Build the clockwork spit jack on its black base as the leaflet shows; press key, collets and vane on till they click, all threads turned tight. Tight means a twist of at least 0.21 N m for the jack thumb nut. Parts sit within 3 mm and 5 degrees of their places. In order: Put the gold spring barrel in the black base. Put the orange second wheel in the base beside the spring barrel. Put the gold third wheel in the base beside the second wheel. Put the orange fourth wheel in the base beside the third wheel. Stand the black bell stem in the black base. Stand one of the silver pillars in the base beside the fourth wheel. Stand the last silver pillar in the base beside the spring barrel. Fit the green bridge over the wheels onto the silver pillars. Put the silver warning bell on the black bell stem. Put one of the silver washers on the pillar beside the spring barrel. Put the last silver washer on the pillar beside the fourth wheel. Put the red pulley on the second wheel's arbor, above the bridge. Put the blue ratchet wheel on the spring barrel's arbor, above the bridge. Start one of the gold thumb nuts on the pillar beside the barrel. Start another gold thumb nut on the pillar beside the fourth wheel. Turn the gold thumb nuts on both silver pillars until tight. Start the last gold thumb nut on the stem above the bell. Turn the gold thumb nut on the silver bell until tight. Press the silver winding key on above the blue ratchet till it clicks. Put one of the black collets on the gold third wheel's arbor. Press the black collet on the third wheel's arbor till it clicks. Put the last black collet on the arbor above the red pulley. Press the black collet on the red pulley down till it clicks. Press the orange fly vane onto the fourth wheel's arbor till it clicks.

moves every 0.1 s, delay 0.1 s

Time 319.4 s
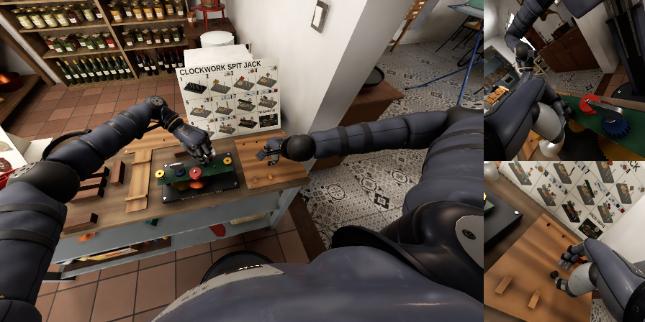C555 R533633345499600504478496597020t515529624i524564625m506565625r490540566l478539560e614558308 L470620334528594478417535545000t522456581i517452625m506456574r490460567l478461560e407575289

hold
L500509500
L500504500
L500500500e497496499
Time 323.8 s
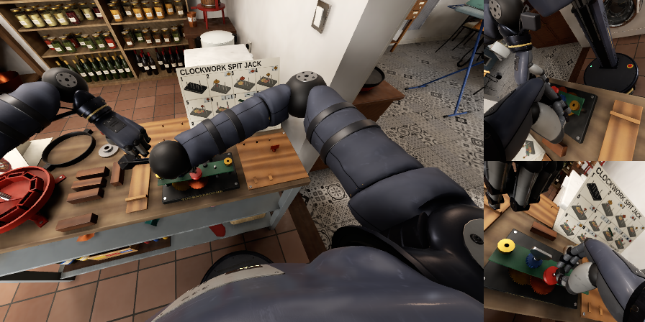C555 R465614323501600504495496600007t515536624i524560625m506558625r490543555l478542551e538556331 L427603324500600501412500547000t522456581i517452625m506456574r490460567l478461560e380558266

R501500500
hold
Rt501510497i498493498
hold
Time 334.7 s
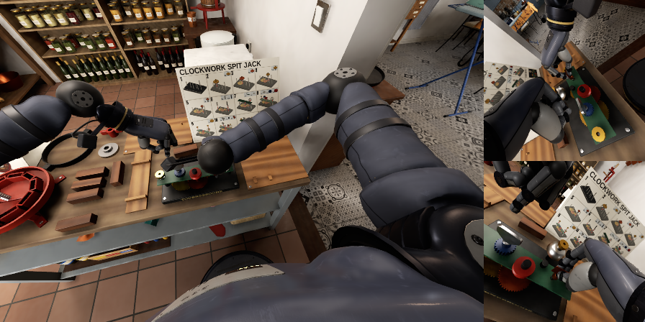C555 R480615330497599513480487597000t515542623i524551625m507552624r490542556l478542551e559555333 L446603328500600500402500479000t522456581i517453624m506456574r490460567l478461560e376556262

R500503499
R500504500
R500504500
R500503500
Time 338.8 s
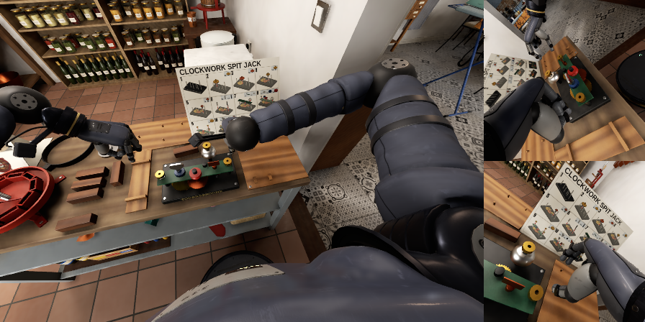C555 R497608346497599517483483597049t515515624i524579625m507579625r490541563l478539558e578549330 L420602323500600500402500479000t522456581i517453624m506456574r490460567l478461560e369555248

R530502528r500500502 L485501496
R521502520l500500501
R511501511
hold
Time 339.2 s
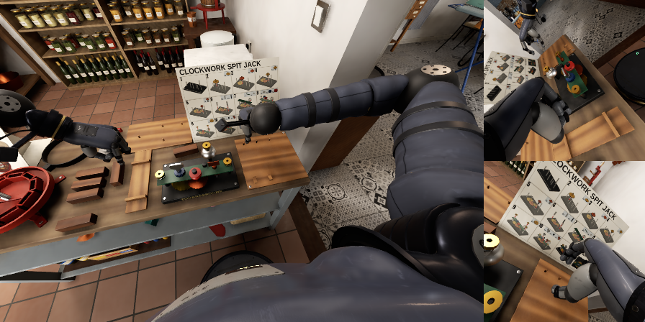C555 R508609357497599517483483597050t515514624i524579625m507579625r490541565l479539559e593549324 L414603321500600500402500479000t522456581i517453624m506456574r490460567l478461560e368555244

hold
R500500499
hold
hold
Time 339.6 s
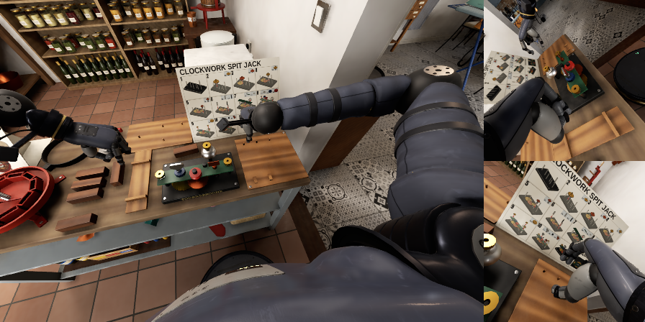C555 R509609357497599517483483597050t515514624i524579625m507579625r490541566l478539560e595549323 L414603321500600500402500479000t522456581i517453624m506456574r490460567l478461560e368555244

R500500500
hold
hold
hold
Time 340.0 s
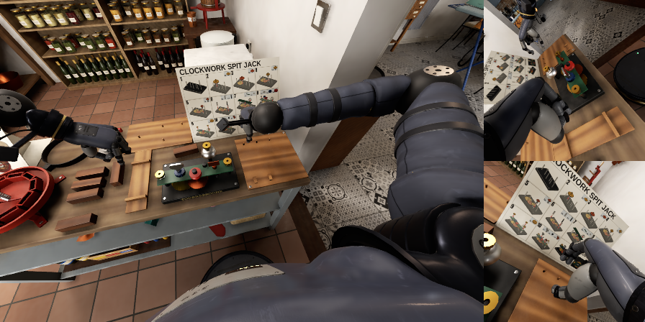C555 R509609357497599517483483597050t515514624i524579625m507579625r490541566l478539560e595550323 L414603321500600500402500479000t522456581i517453624m506456574r490460567l478461560e368555244

hold
hold
hold
hold
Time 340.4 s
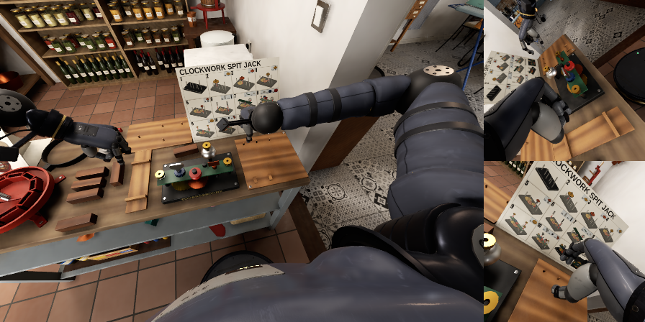C555 R509609357497599517483483597050t515514624i524579625m507579625r490541566l478539560e595550323 L414603321500600500402500479000t522456581i517453624m506456574r490460567l478461560e368555244

done
